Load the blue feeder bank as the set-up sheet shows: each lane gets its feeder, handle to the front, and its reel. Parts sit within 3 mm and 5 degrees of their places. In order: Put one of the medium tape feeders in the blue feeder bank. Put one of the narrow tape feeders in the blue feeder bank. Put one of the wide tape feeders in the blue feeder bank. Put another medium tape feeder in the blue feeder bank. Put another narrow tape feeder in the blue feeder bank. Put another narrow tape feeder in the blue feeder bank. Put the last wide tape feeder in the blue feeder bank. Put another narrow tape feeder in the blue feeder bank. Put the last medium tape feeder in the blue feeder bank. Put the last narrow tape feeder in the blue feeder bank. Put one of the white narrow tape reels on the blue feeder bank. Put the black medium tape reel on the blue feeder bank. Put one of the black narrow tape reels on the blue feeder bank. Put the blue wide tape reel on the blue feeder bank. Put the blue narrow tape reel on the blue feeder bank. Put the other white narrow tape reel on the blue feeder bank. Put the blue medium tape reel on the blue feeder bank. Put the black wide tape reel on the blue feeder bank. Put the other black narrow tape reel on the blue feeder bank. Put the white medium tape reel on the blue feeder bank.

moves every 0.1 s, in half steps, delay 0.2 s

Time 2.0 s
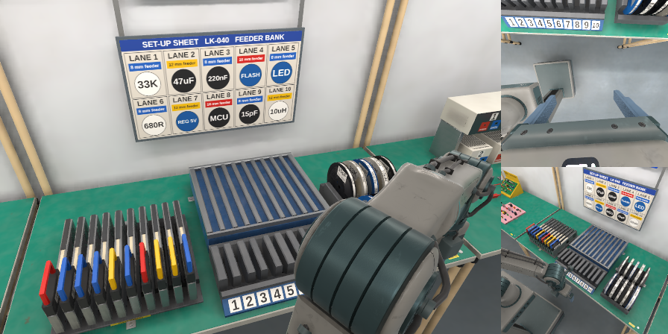C535 R587637359500600500591500541110e527559298

hold
B501500502
B504500508
B508500518
B512500528
B516501536
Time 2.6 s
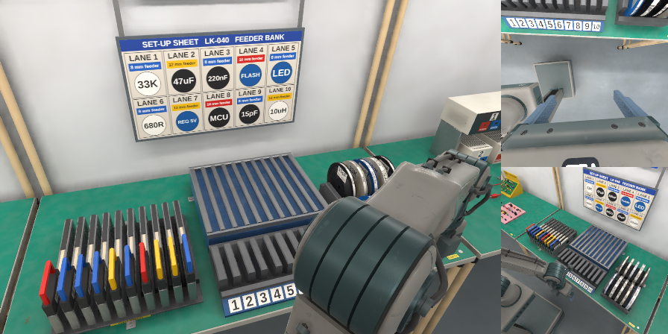C535 R585637361500600500591500542110e526559300

R498500501 B520501543
B524501550
B527501556
R498500501 B530502563
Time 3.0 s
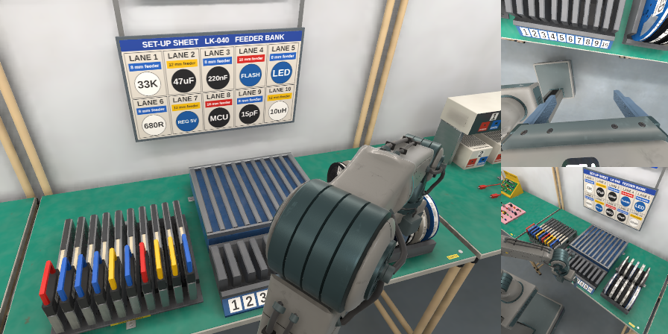C535 R569637376500600500585501553110e518559308

B532502569
B534502573
R498500501 B536503576
B537503580
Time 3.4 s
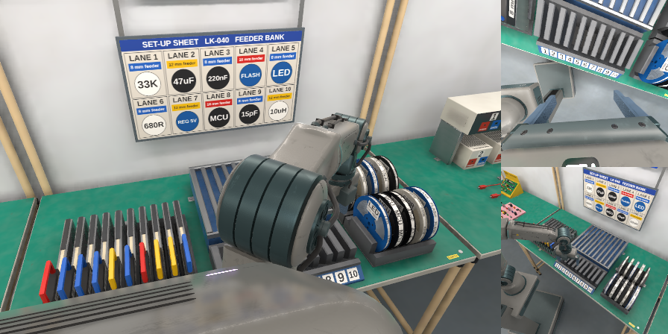C535 R540637396500600500572501569110e504559319

B539503582
B539503582
B540503584
B539504584
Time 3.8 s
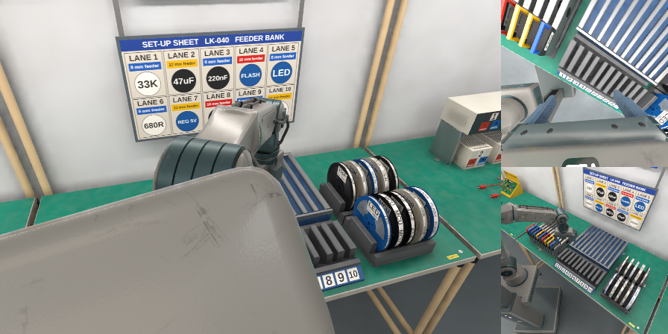C535 R501637411500600499554501584110e484559328

B539503582
B537503578
B536503574
B534503572
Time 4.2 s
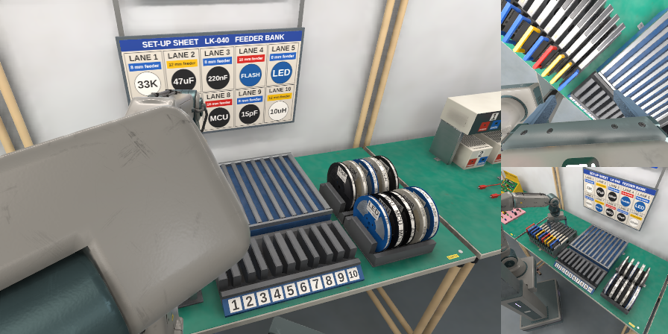C535 R458637417500600499531501595110e463559332

B532503566
B529502560
B526502553
B523502547
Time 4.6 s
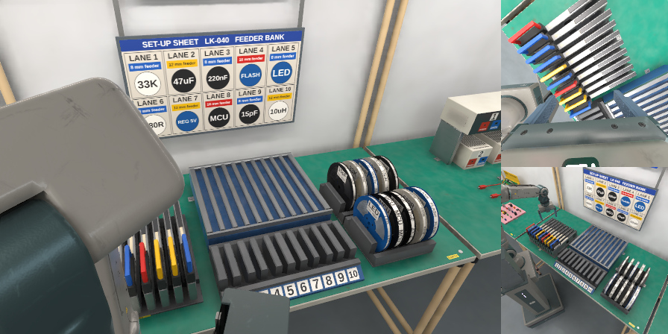C535 R422637413500600499511500599110e445559331

R503500501 B519502541
B515501533
B512501524
B508501517
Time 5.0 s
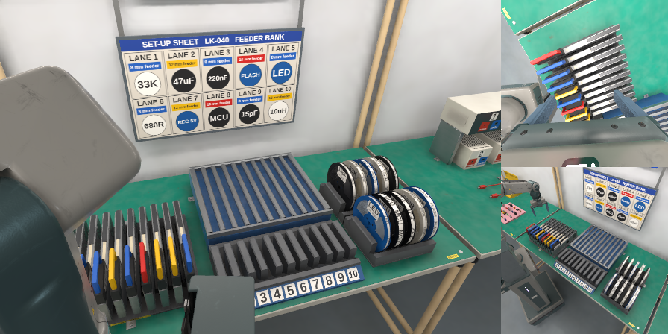C535 R403637408500600500499500600110e436559329

B504501509
R503498501 B499501509
B493501520
R500500500 B487501539
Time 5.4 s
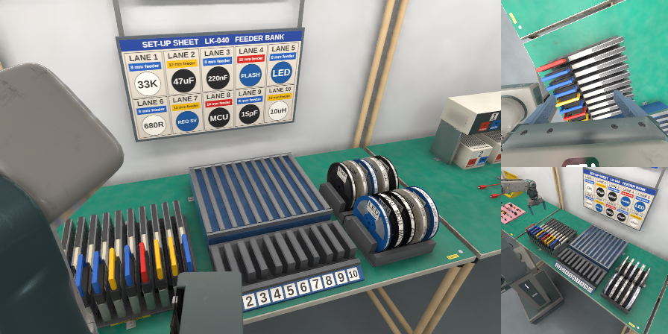C535 R397637406500600500495500600110e431559328

B483500557
R499500498 B480500570
B477499576
R499500498 B476499579
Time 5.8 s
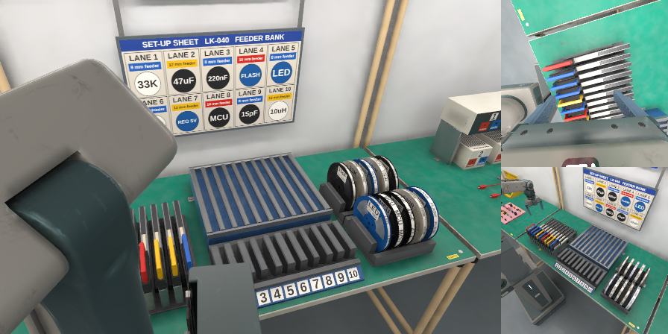C535 R391637399500600500483501599110e436559326

B477499578
B480499570
B483499558
R501500502 B488499542
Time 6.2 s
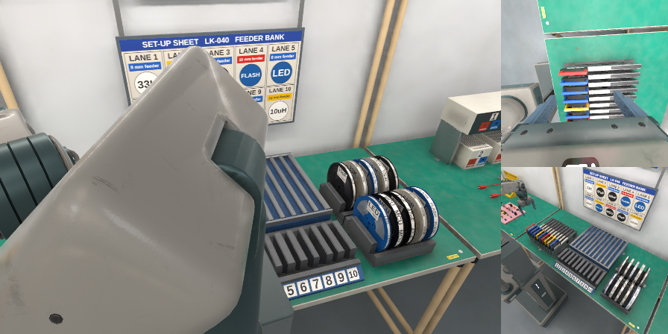C535 R384637385500600500463500593110e442559323

B493500523
R501500502 B495500506
R501500502 B488500496
B476500492
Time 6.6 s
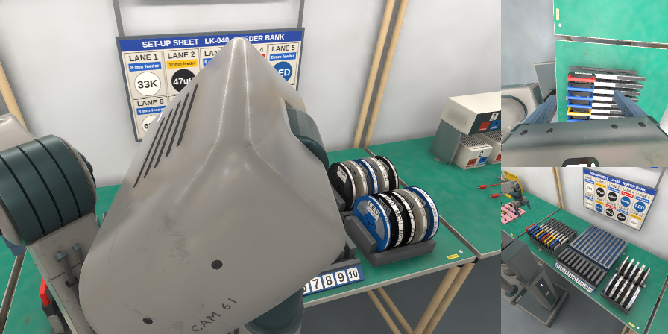C535 R382637380500600500456500590110e445559322

B463500493
B453500495
B445500494
B439500491
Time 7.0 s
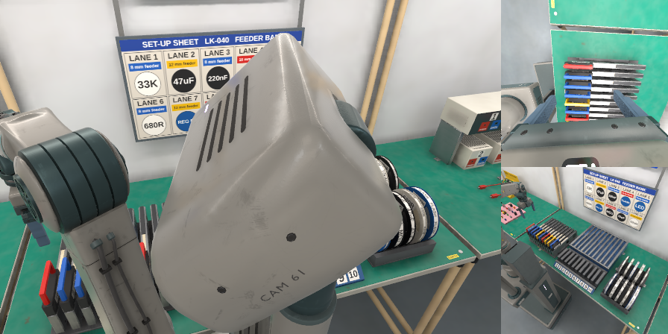C535 R397637389500600500458500591110e458559329

B435500489
B434500487
B435500487
B438500487
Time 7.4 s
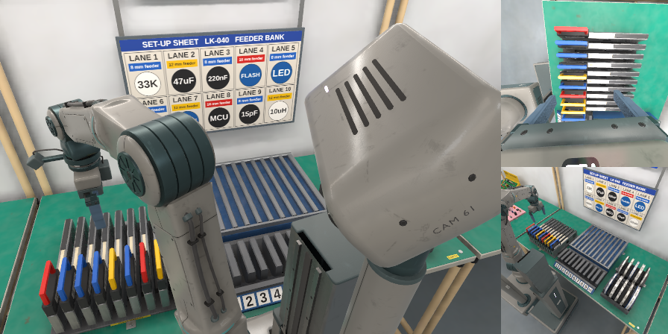C535 R424637403500600500461500592110e483559341

B443500488
B450500489
B459500491
B471500493
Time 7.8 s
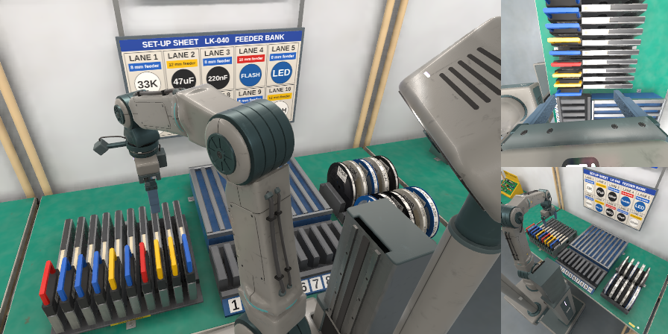C535 R450637415500600500465500594110e506559351

B483500496
hold
hold
hold
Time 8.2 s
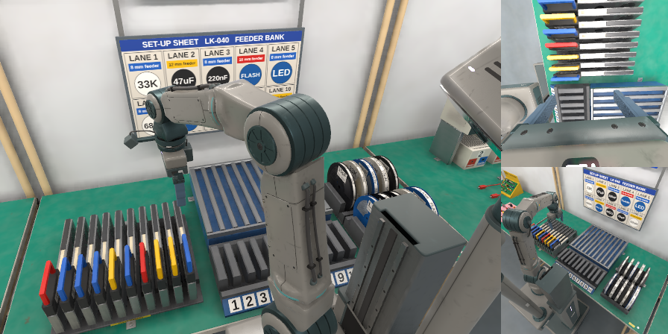C535 R459637419500600500466500594110e515559355

hold
hold
hold
R498504494500516500460 B500500500
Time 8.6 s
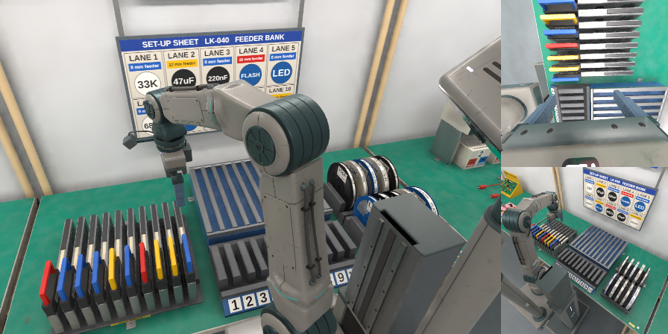C535 R458637419500600500466500594110e514559355

R497510491500532500460
R495514487500540500460
R495514485500540500460
R496516482500540500462
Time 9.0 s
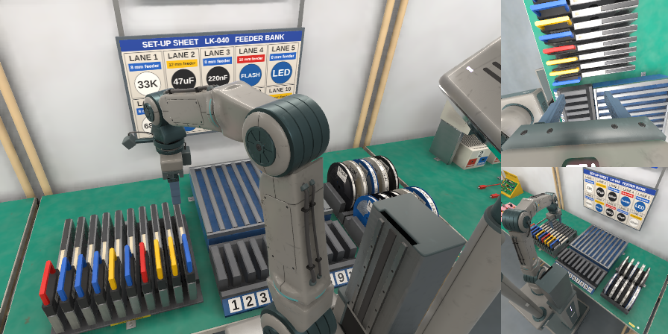C535 R458639417500600500484500599065e514559354

R494516483500540500500
R494518483500540500500
R493520481500538500500
R495520481500538500500
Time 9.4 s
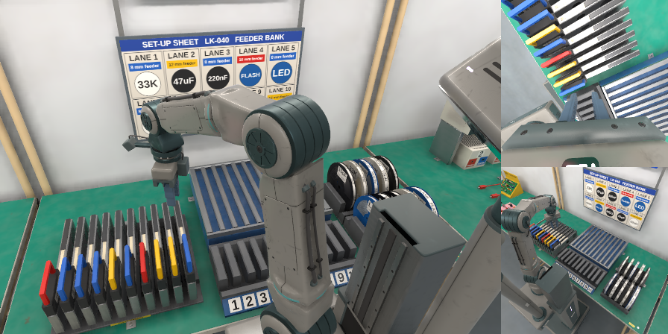C535 R456643414500600500514500599027e514558353

R495522481500540500500
R494522483501540502500
R494522483500540500500
R494520483500540500500
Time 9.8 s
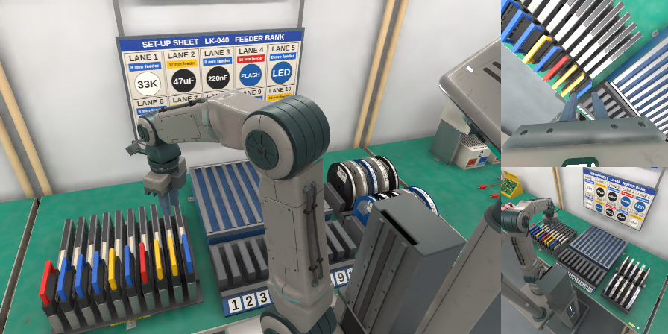C535 R455647409500600500542500591027e514558352

R494520483500538500500
R495518487500538500500
R498518488500540500500
R497518491500540500500
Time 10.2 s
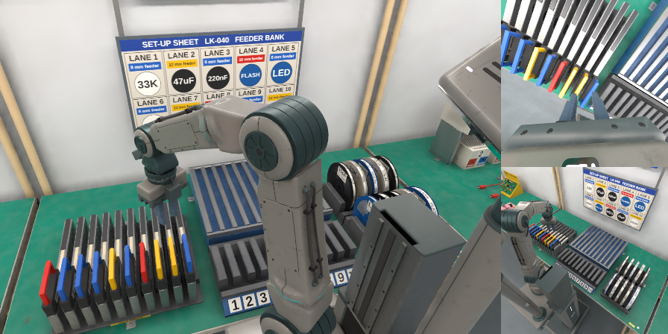C535 R454652406500600500566500575027e513558352

R497516491501540502500
R497516492500540500500
R498514494500538500500
R499512496500538500500
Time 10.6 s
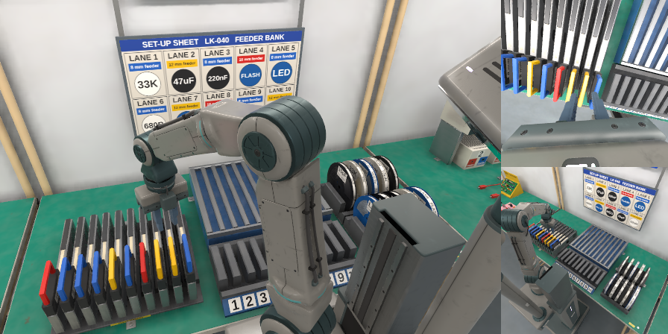C535 R453655404500600500586500552027e512559352

R499510498500536500500
R500506500500524500500
R500502500
hold
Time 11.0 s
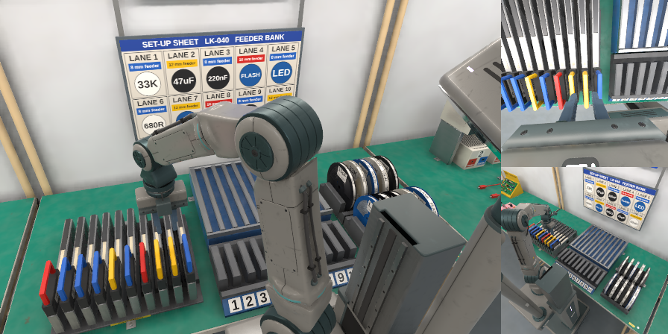C535 R453657404501600500596499529027e512559352

hold
hold
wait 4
R494518524
R486538550
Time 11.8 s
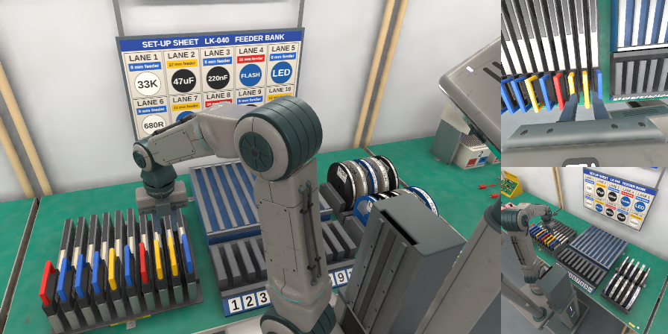C535 R453657404501600500596499529027e512559352

R482556566498500501500
R482562568e453526564
R487568562
R489572551
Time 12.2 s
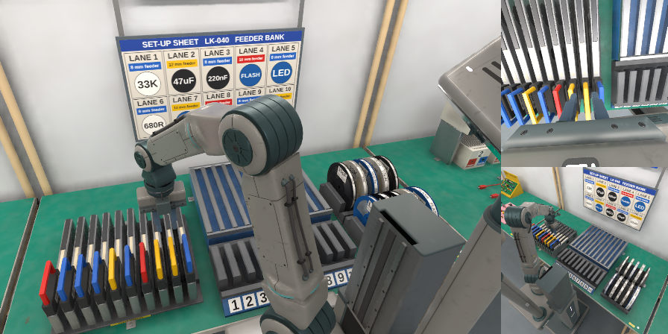C535 R451664412500600500596500529027e504561359

R491566533
R495552517
R500530506
R500510500
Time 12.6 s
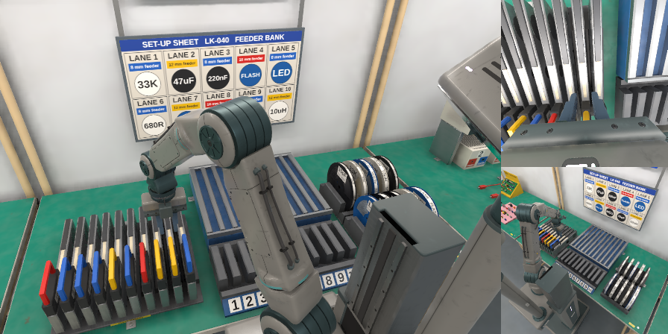C535 R448681424500600499596500529027e494569373

hold
hold
hold
hold
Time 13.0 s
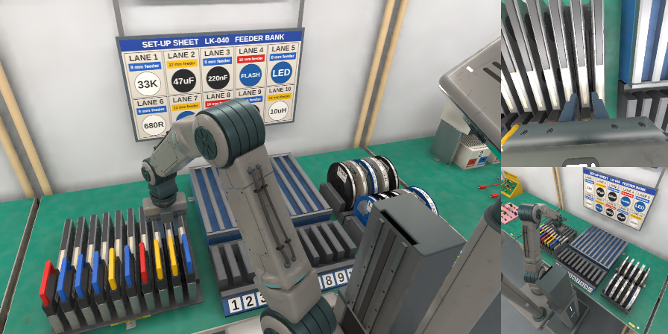C535 R448683424500600500596500529027e494569373

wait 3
R500522500501502502500
R500546500
R501556502
R498552501
R500544500
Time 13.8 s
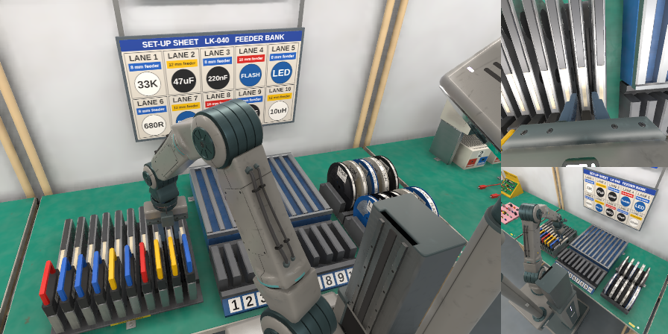C535 R448689424499600500596501528027e491572376

R500536500
R500522500
hold
hold
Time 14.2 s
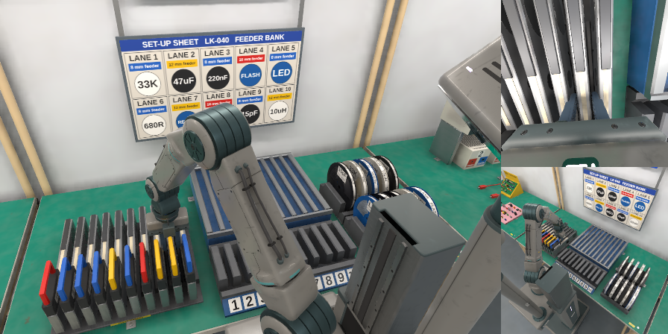C535 R448698424499600500596501528027e487575380

R500498500500500500473
hold
hold
hold
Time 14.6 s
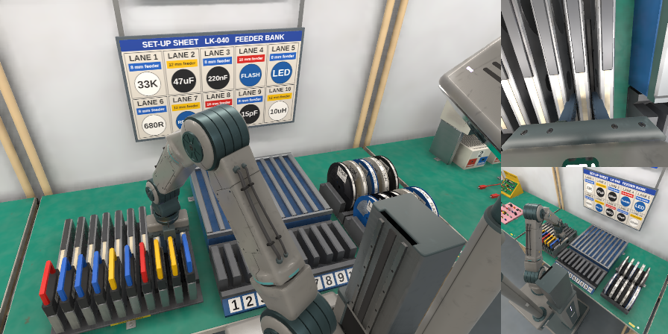C535 R448699424499600500596501529022e487575380

hold
hold
R500464500
R500426500
R500394500
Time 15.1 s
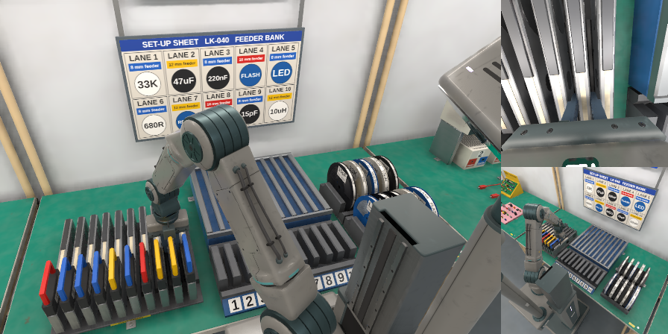C535 R448697424500600500596500529022e488574379

R500380500
R499378503
R501380502
R503384501
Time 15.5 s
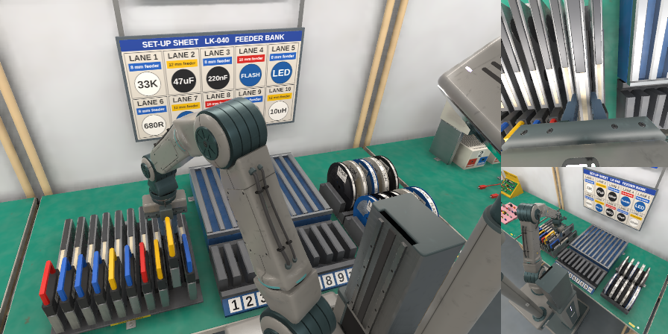C535 R448674424500600499596501528022e497567370

R508390505
R532408524
R558432543
R578466557
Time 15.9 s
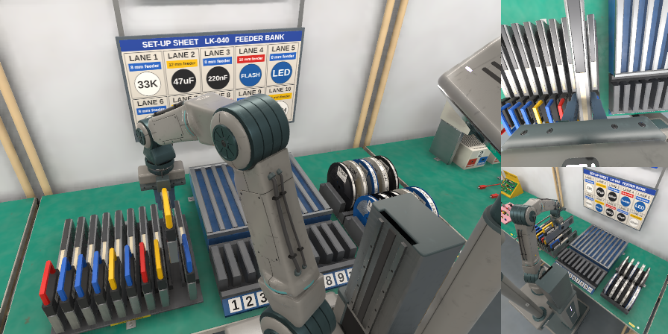C535 R451653426500600500596501529022e504562363

R587490562
R589504563
R589506563e517504528
R588506561e518506532
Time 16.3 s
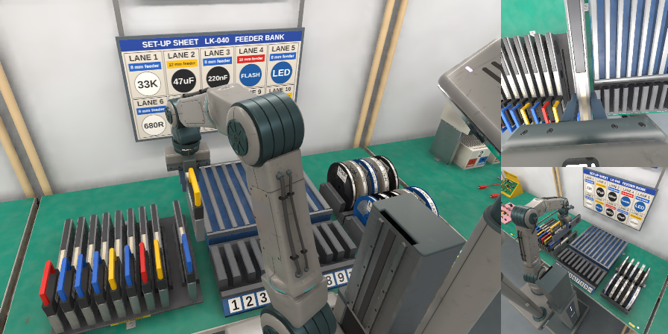C535 R468650439499600500596501529022e508562366

R588504561
R588504561
R588506561
R588504561
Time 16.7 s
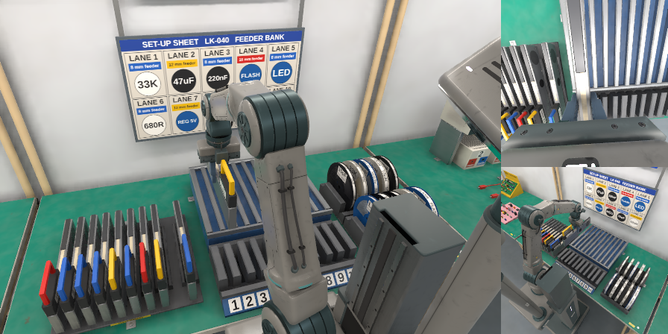C535 R487653452499600500596501529022e512564373

R590504561
R588504561
R588506561
R588506561
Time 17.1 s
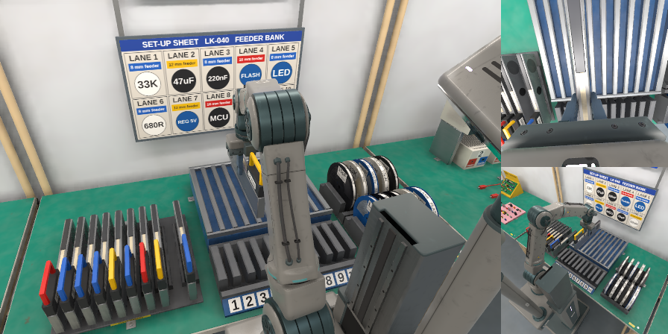C535 R506655465499600500596501529022e514568382

R588504561
R588504561504500499500
R588504561
R588504561504502501500e541538553
